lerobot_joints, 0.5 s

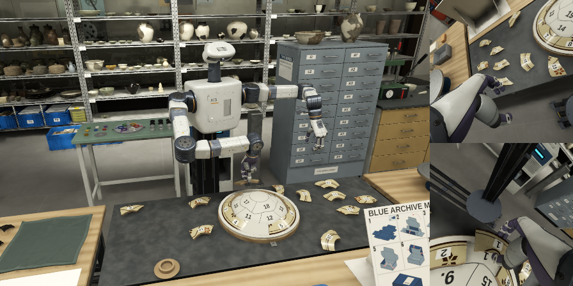R joints 68 17 -84 98 88 -91 -84, 415 1 85, 30 -10 -95, -91 26 -32, 40, tips 15 19 124, 24 74 125, 7 74 125, -10 42 56, -22 42 51. L joints 79 80 -76 117 79 -80 37, 447 369 212, -34 1 -94, -94 0 34, 54, tips 15 -12 124, 24 -81 125, 6 -81 126, -10 -40 66, -21 -39 59. Torso joints 770. Base. Camera 1514 -698 849, -83 39 -40, 44 90 -2
{"right_j1.pos": 68.1, "right_j2.pos": 16.9, "right_j3.pos": -84.1, "right_j4.pos": 97.6, "right_j5.pos": 87.6, "right_j6.pos": -90.7, "right_j7.pos": -84.3, "right_grip.pos": 42, "right_thumb_x.pos": 15.0, "right_thumb_y.pos": 18.8, "right_thumb_z.pos": 124.1, "right_index_x.pos": 23.6, "right_index_y.pos": 73.7, "right_index_z.pos": 125.1, "right_middle_x.pos": 6.6, "right_middle_y.pos": 73.6, "right_middle_z.pos": 125.2, "right_ring_x.pos": -9.9, "right_ring_y.pos": 42.4, "right_ring_z.pos": 55.8, "right_little_x.pos": -21.8, "right_little_y.pos": 41.6, "right_little_z.pos": 50.8, "left_j1.pos": 78.9, "left_j2.pos": 80.1, "left_j3.pos": -75.7, "left_j4.pos": 117.1, "left_j5.pos": 79.3, "left_j6.pos": -80.5, "left_j7.pos": 37.1, "left_grip.pos": 56, "left_thumb_x.pos": 14.7, "left_thumb_y.pos": -12.3, "left_thumb_z.pos": 124.3, "left_index_x.pos": 24.0, "left_index_y.pos": -80.8, "left_index_z.pos": 125.3, "left_middle_x.pos": 6.4, "left_middle_y.pos": -81.1, "left_middle_z.pos": 125.5, "left_ring_x.pos": -9.9, "left_ring_y.pos": -40.2, "left_ring_z.pos": 65.8, "left_little_x.pos": -21.1, "left_little_y.pos": -39.5, "left_little_z.pos": 59.4, "t1.pos": 769.8, "forward.pos": 0.0, "left.pos": 0.0, "turn_left.pos": 0.0}

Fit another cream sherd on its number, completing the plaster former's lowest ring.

{"right_j1.pos": 67.8, "right_j2.pos": 16.5, "right_j3.pos": -84.2, "right_j4.pos": 96.7, "right_j5.pos": 87.4, "right_j6.pos": -90.5, "right_j7.pos": -85.5, "right_grip.pos": 26, "right_thumb_x.pos": 15.7, "right_thumb_y.pos": 29.2, "right_thumb_z.pos": 122.4, "right_index_x.pos": 22.9, "right_index_y.pos": 67.4, "right_index_z.pos": 124.2, "right_middle_x.pos": 6.4, "right_middle_y.pos": 68.0, "right_middle_z.pos": 123.5, "right_ring_x.pos": -10.4, "right_ring_y.pos": 41.9, "right_ring_z.pos": 56.4, "right_little_x.pos": -21.2, "right_little_y.pos": 41.2, "right_little_z.pos": 51.1, "left_j1.pos": 78.9, "left_j2.pos": 80.1, "left_j3.pos": -75.7, "left_j4.pos": 117.1, "left_j5.pos": 79.3, "left_j6.pos": -80.4, "left_j7.pos": 37.1, "left_grip.pos": 56, "left_thumb_x.pos": 14.7, "left_thumb_y.pos": -12.6, "left_thumb_z.pos": 124.3, "left_index_x.pos": 23.9, "left_index_y.pos": -80.4, "left_index_z.pos": 125.3, "left_middle_x.pos": 6.3, "left_middle_y.pos": -81.2, "left_middle_z.pos": 125.5, "left_ring_x.pos": -9.9, "left_ring_y.pos": -40.2, "left_ring_z.pos": 65.8, "left_little_x.pos": -20.8, "left_little_y.pos": -39.5, "left_little_z.pos": 59.5, "t1.pos": 769.9, "forward.pos": 0.0, "left.pos": 0.0, "turn_left.pos": 0.0}
